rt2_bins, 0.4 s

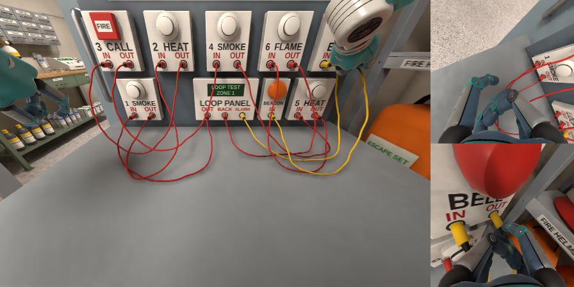R 617 -378 221, 63 -68 -38, -78 -54 -32, 0, tips 0 23 79, 8 0 125, 0 -6 96, -8 0 125. L 436 326 148, 59 23 -78, 72 29 63, 0, tips 0 -23 79, 17 0 124, 0 5 96, -17 0 124. Base. Head 0 32. Camera 166 0 246, 85 0 -53, 0 -100 0

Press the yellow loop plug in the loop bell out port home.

0 131 126 129 128 128 128 255 128 128 128 128 128 128 128 128 128 128 128 128 128 128 128 128 128 128 255 128 127 129 128 128 128 128 128 128 128 128 128 128 128 128 128 128
